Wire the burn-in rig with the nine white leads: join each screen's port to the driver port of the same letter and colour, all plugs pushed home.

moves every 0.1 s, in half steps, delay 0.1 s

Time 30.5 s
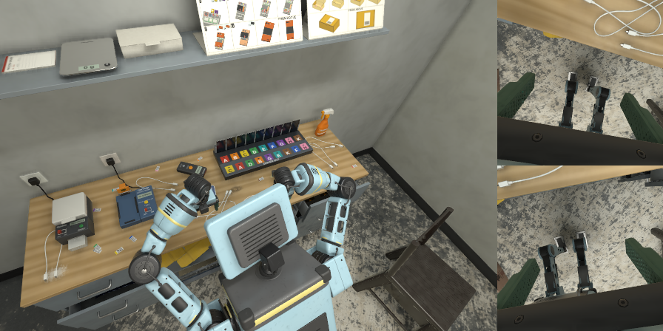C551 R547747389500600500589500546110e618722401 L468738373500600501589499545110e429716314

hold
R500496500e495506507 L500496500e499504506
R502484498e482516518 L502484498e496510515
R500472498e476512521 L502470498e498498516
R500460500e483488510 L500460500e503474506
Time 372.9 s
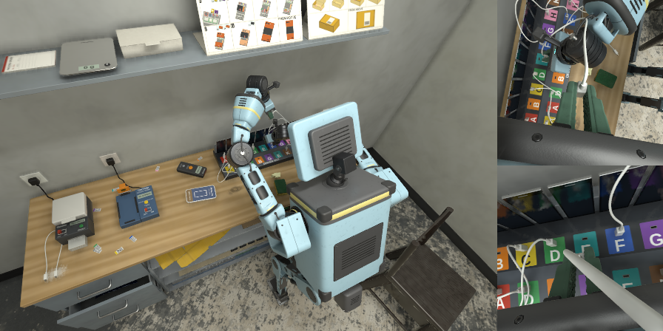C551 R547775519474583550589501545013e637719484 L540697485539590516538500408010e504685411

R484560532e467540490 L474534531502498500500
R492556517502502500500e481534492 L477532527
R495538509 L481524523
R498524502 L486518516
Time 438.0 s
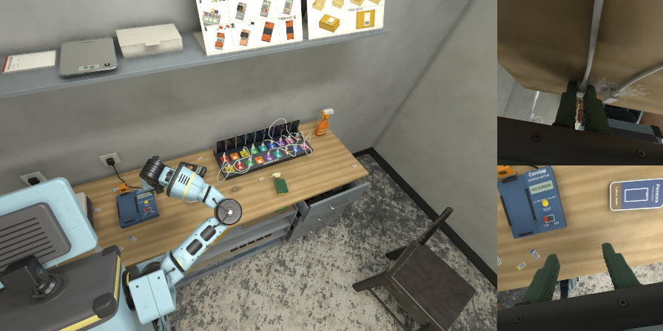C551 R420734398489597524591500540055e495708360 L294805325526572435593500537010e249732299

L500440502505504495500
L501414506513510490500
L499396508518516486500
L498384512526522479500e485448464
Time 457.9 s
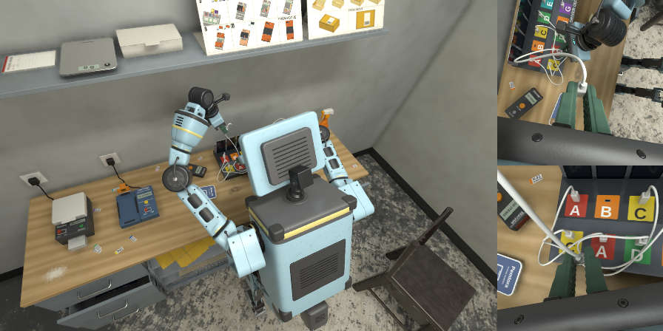C551 R505772478461583540575504566013e602711467 L487692452539591517540500408010e449688384

R477510590501522496500e461518491 L496536549
R470524582502522498500e444528487 L498536549
R470538568502522498500e441534483 L498534549
R475548556502520498500e445538481 L498532549
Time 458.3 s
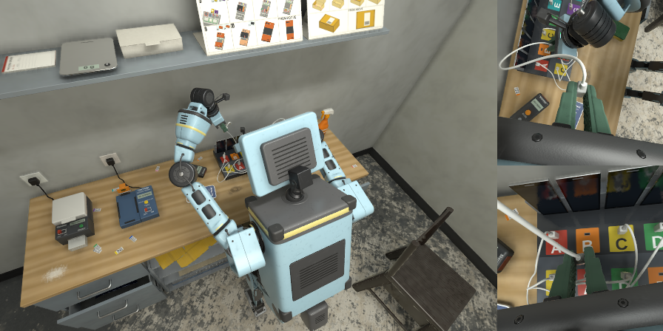C551 R501774497471584545585502552013e593715465 L487700463539591517540500408010e452691390

R483558538502514498500e456542483 L497534543
R489556526502510500500e470538488 L498524534
R493548511502506500500e481528490 L499518524
R497534504 L500510514
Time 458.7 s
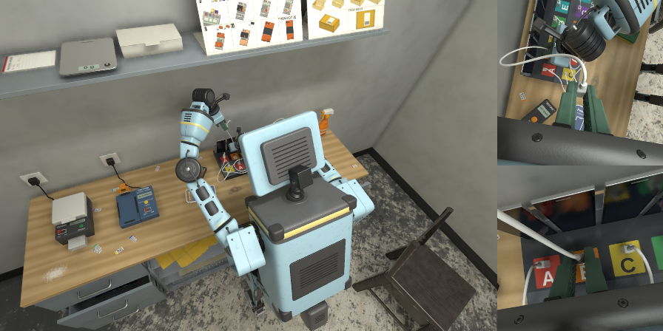C551 R497786507477584549591500542013e583724462 L486706472539591517540500408010e457694396

R498518500500502500500 L501502506
R500514498 L500502502
R500506500
L500500500
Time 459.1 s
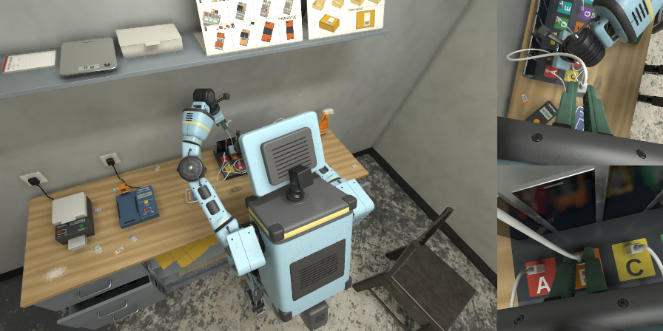C551 R497791507478584550591500540013e582727461 L486708474539591517540500408010e459694397

hold
hold
R500502502502498502500
R501506506506498503500
R503510506
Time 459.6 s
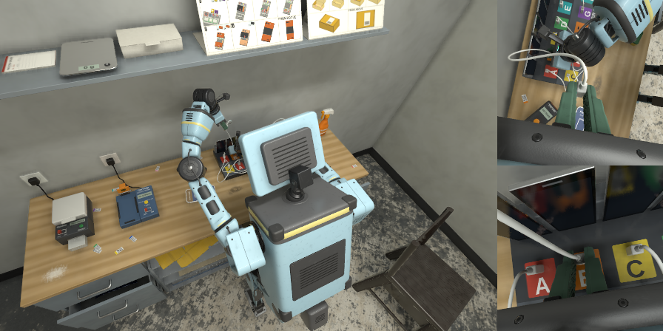C551 R497792508477583550591500541013e582727461 L486708474539591517540500409010e459694397

R502512500
R501508494
R503506490
R499508492
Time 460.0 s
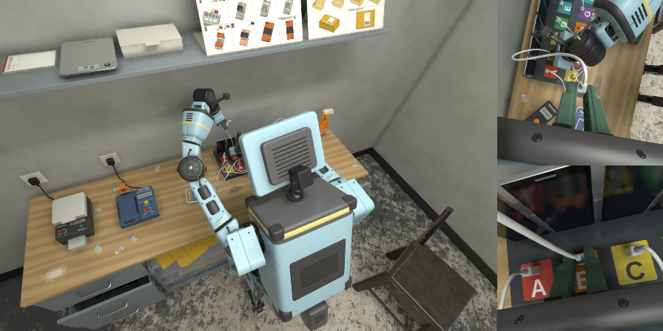C551 R497793508476582552591500541013e583728461 L487707474539591517540500409010e459694397

R496508497
R493510495
R493512495
R500520498
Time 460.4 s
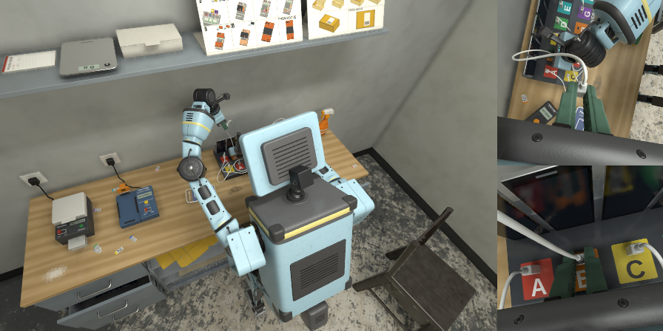C551 R497793508477582553591499541013e582728461 L487707474538591517540500408010e459694397

R506528501
R506542501
R504556500
R502556500
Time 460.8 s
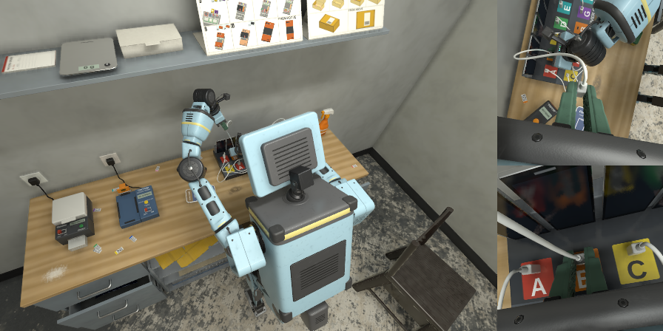C551 R497794508475581553591501542013e583729462 L487707473538591517540500409010e458694397

R502552500
hold
hold
R502526500
R502506498e496490499
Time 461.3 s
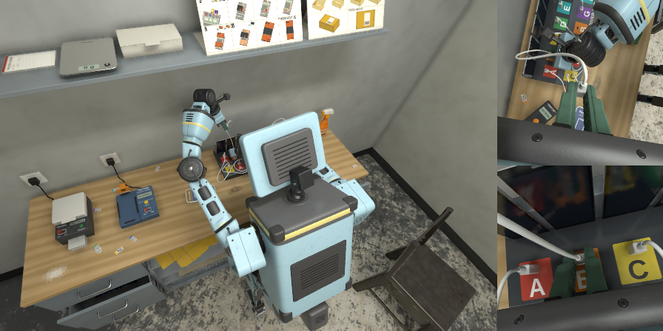C551 R497794508475580554591500541013e583730461 L487707473538591517540500409010e458694397

R500500498e500492498
Re498498498
hold
hold
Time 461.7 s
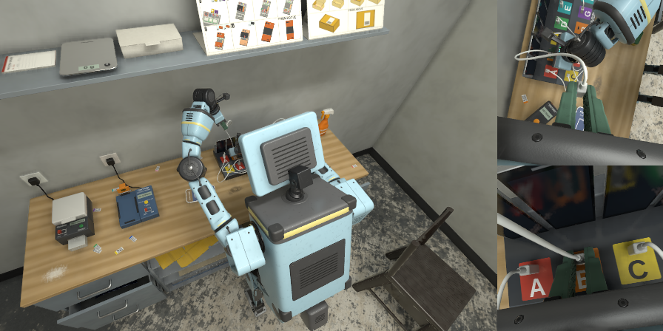C551 R497795508476582552591500541013e582728461 L486708474539591517540500409010e459694397

R500500500500500500500
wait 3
R500500500500500500510
R500500500500500500507
hold
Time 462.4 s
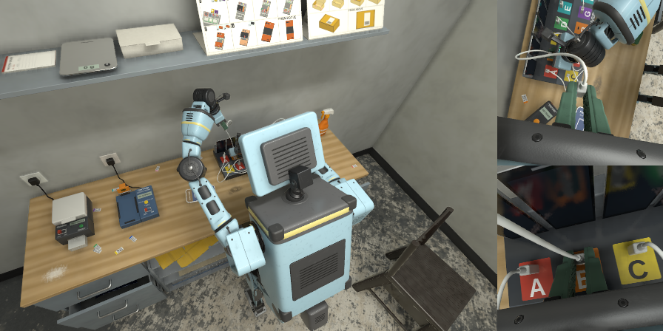C551 R497794508476582552591500541018e582728461 L487707474539591517540500409010e459694397

hold
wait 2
R501496496500500500504
R505488491498500500507
R508472483
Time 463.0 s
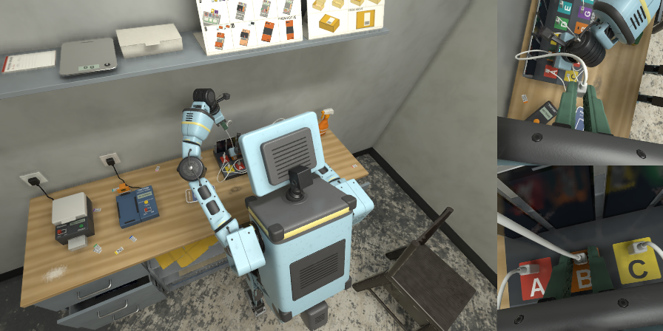C551 R497794507476582552591500541024e583728461 L486708474539591517540500409010e459694397

R511456474
R520440465
R531430460e538446513
R547430460e552440514 L502500502
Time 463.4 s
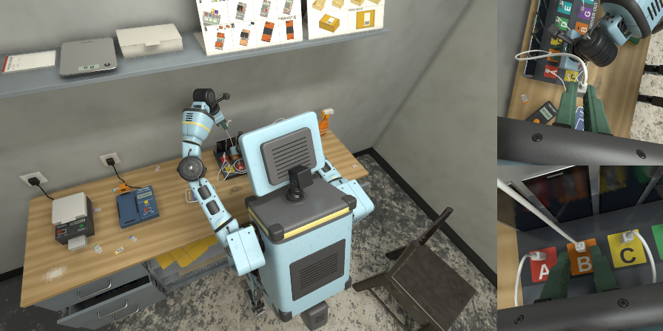C551 R500785502476582552591500541027e588721464 L486708474539591517540500409010e459694397

R560436460e562446514 L504502503
R574444465e574452513 L513506508502500498500
R585454467498500498504e584460512 L520512514
R593458472e588464507 L531518522501498496500
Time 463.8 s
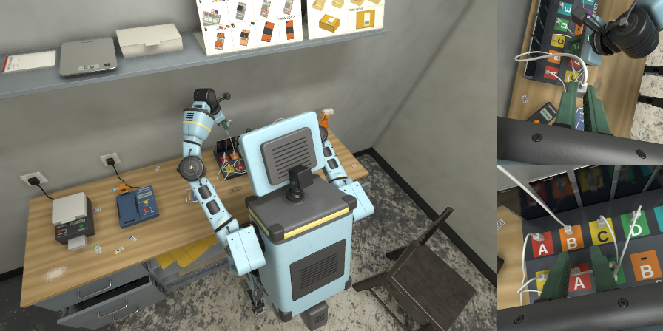C551 R512771493476582552591501541027e601709466 L488708475539590518540500409010e459694398

R596456478496500499506e595466502 L540518529503498496500
R598464482491500495500e595476498 L546526533505500495500
R599462488489500495503e596478492 L547522534505498495500
R599464490489500495500 L547524534505498495500
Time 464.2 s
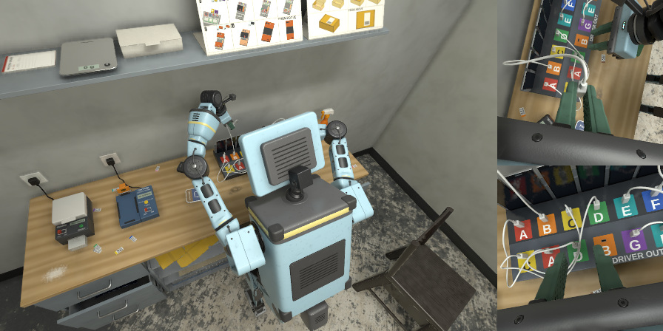C551 R533761488477584549591500541034e622702467 L496712481542589520541501409010e462697401

R600462492489500493504 L547524534505498495500
R600464492487500494500 L549526534505498495500
R602464493487502494504 L549528534505498493500
R602464493487502494500e591496467 L553534536507498493500
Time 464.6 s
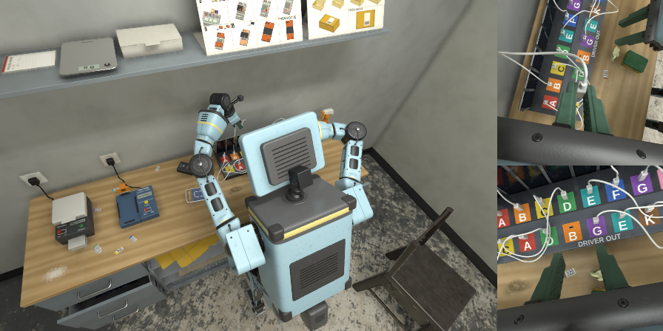C551 R554753485480588542591500541041e643700463 L506718488545586524543503410010e467701406

R602462491489500493504 L557544537509498493500
R600462492489500493500 L563554538511496493500e512532517
R600462494487500496504 L567564540511496493500e514534514
R600464494487500496500 L570568542511494493500
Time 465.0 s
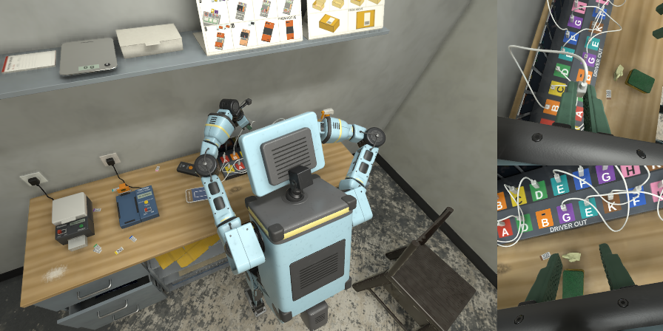C551 R576745483484592535591500541049e662701455 L519727496549582530545506411010e471707410

R600464492489500493500e559536469 L572572541513494490500
R588468493491502493500 L572570541513496490500
R574476497491502495503 L565574538511496491500
R552480498494500497500 L554580530509496491500
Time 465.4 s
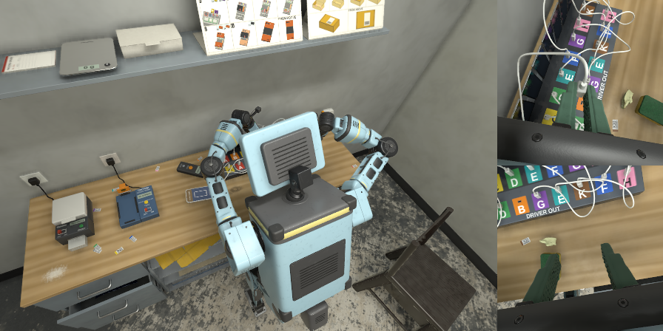C551 R597737481488595527591500541053e676707447 L535742505553576539548511413010e477716414

R532488498496500499500 L539582519505500491500
R514494498498500498500 L519590506499504492500
R504498500 L501598494495506493500e500558500
L486598482493508493500e487554496
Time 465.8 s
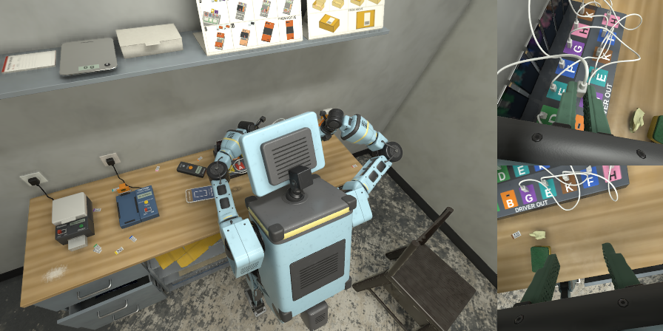C551 R605734480489596524591501541056e680709443 L544761510557571541549510413010e482729417

L477590475491510493500
R500500500 L474578471491510493500
L476564473493508495500
L481546480496504497500
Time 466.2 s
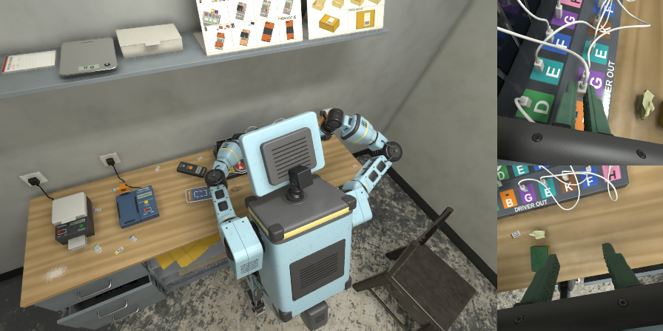C551 R605734480489597524591500541056e680709444 L540781505563570532543502410010e478741414

L486534488498502498500
L493522493500502498500
L498514496
hold
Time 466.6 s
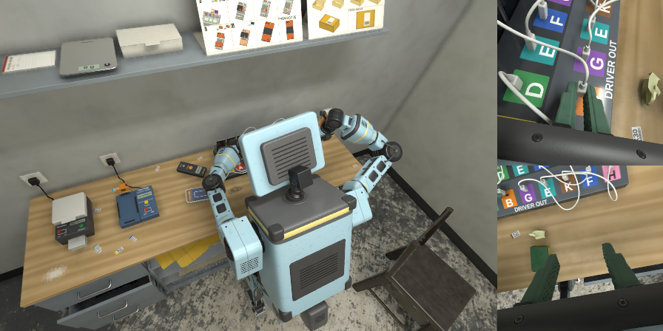C551 R605734480489597524591500541056e680709444 L537789502566569529541500409010e476747412

hold
L500500502
hold
hold
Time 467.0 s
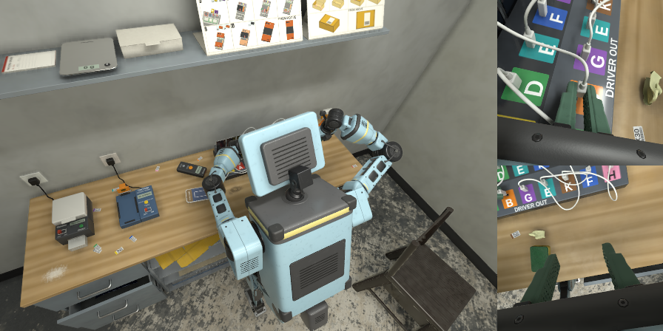C551 R605734480489597524591500541056e680709444 L536790502566569530541500409010e476747412

L496504499498502502500
L492508499499502504500
L494512499
L498512500
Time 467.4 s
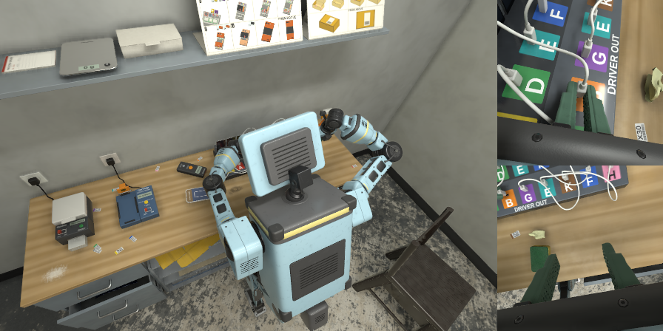C551 R605734480489597524591500541056e680709443 L535791502565571528540500408010e477747413

L502510502
L508506503
L510508503
L509510505
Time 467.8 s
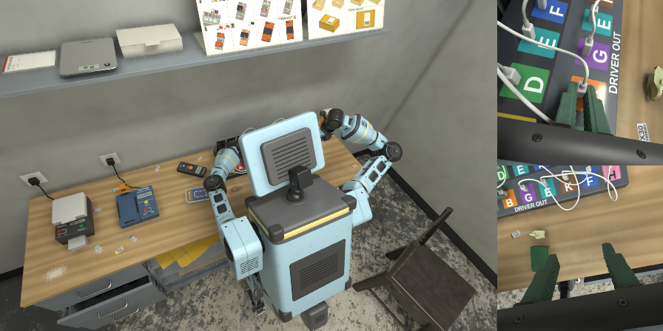C551 R605734480489596524591500541056e679709444 L536792502565571528540500408010e478748413

L502518502500500500500
L496528499
L494542499
L496554499
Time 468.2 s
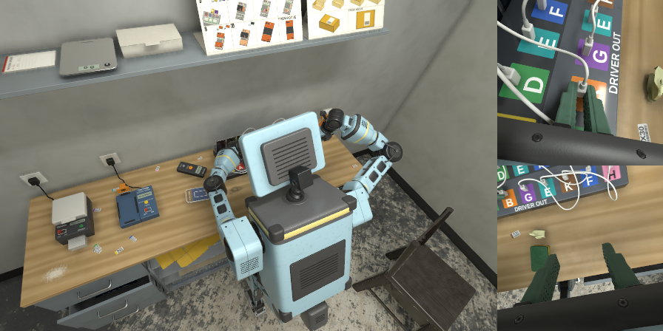C551 R606734480489596524591500541056e680709443 L536793502566569529540500408010e478749412

L498554500e512512502
Le510506503
hold
hold
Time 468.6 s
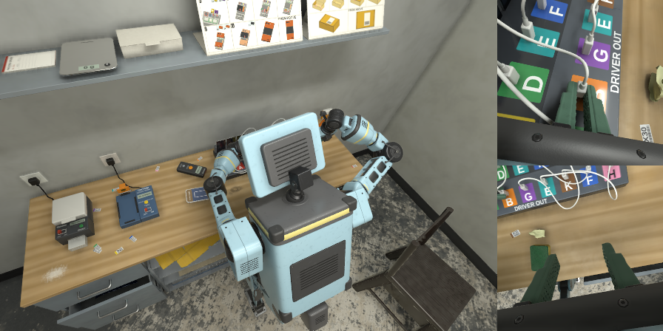C551 R606734480489596524591500541056e680709444 L536794502567568530540501408010e477749412

L498524498
L500506498
L500500498
hold
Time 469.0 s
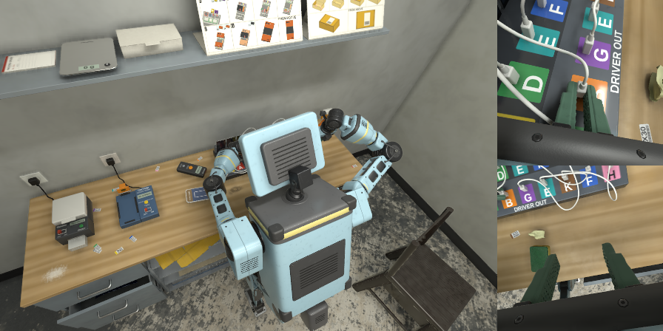C551 R605734481489597524591500540056e680709444 L536794502565570529540500408010e477749412

hold
hold
L500500498498500500510
hold
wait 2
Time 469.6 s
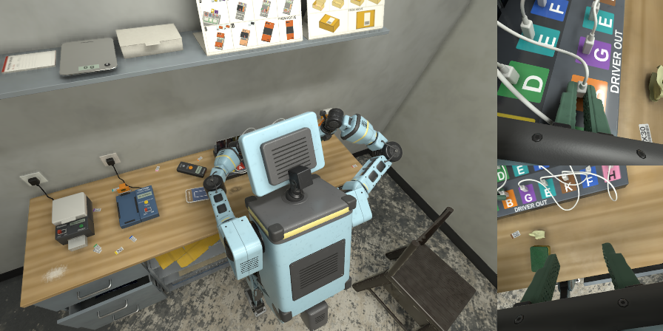C551 R605734481489596524591500541056e679709444 L536794502565571529540500409010e477748413

hold
hold
hold
hold
L496492499
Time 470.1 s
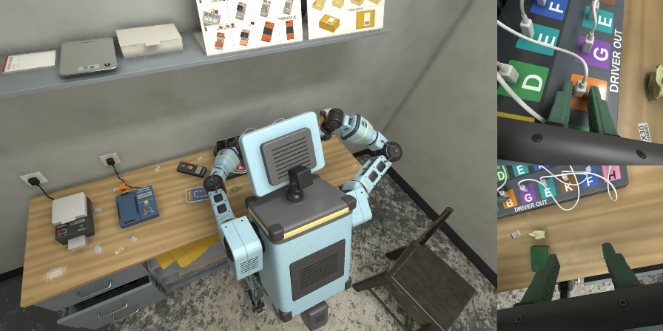C551 R605734480489597524591500541056e679709444 L536794501565571528540499409020e477748413

L492482497500500500505
L487460496
L483438492
L474420483496496502500e459452491
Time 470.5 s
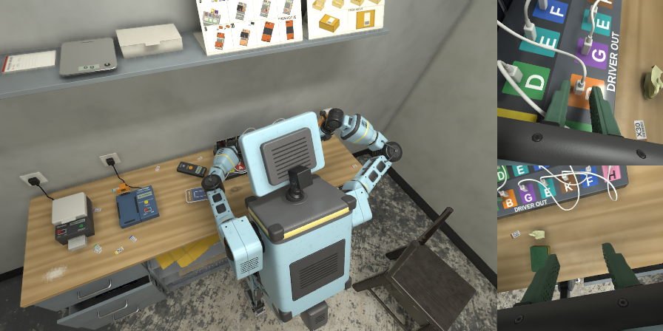C551 R605734480489597524591500541056e679709444 L534789501565571528540499409025e475746412

L464412472492492503504e445442481
L454418455486486504500e434442470
L444434440481478506503e429446461
L430448426475470509500e423444447
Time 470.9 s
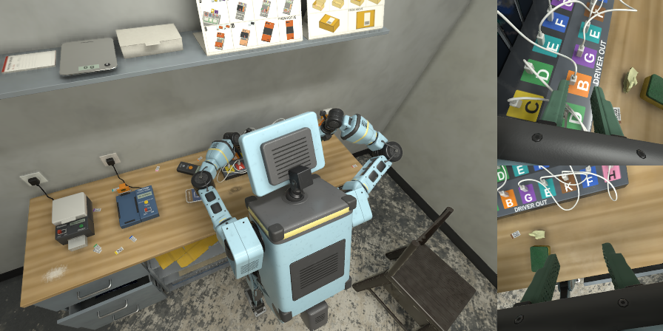C551 R605734480489597524591500541056e680709444 L527771495561574528546496412029e463735408

L423458415473464509503e421444435
L418464409473460509500e427446431
L418464409473458511504e437450429
L416466410475458511500e444452426
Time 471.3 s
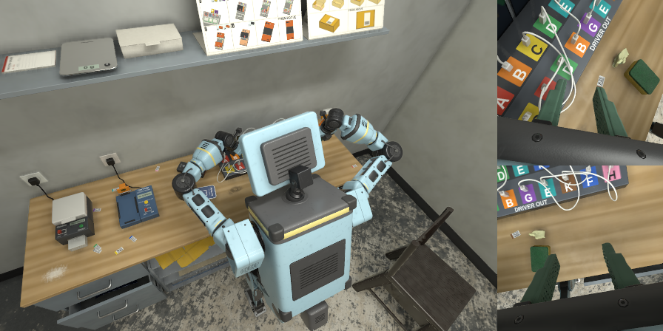C551 R605734480489596524591500541056e680709443 L510761477548583529569485429035e446722395

L416464412477458511503e448454422
L418464409479456511500e458458421
L418462409481456512504e464460418
L416464410483454512500
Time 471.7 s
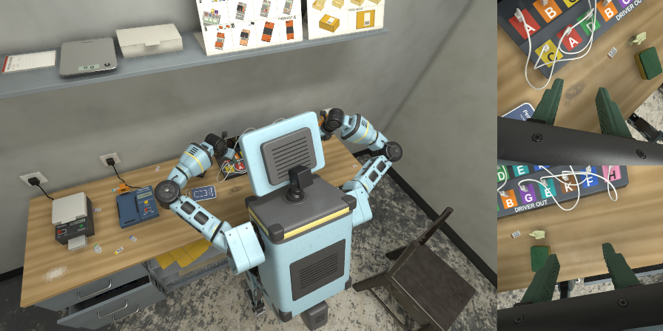C551 R605734480489596524591500541056e680709443 L492753458532591528589482458042e434713378

L416462412485454512503
L418464411487454512500
L418462409490454513503e481484414
L416462410492452513500e485488411
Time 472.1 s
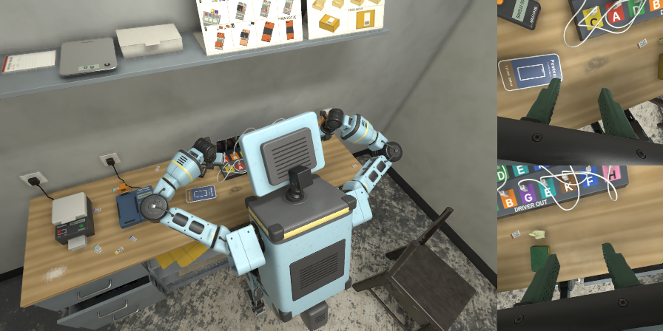C551 R605734480489597524591500541056e680709444 L474744438514595527599487492049e427708359

L416462412494452513503e490496417
L426468421495458511500
L439472435497466510500
L456478455499474508500
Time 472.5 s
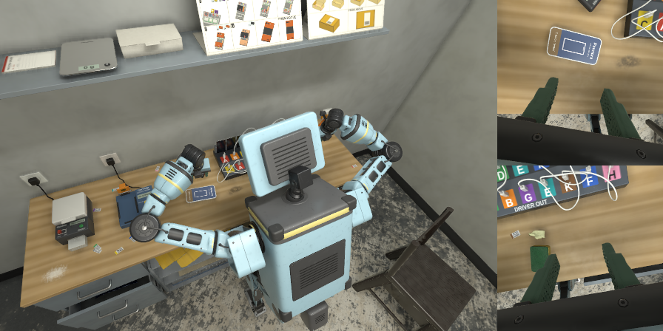C551 R605734480489597524591500541056e680709444 L456737419497597525596496527055e425707341

L470486471499484506500
L484494486498492502500
hold
L500500500500500500500
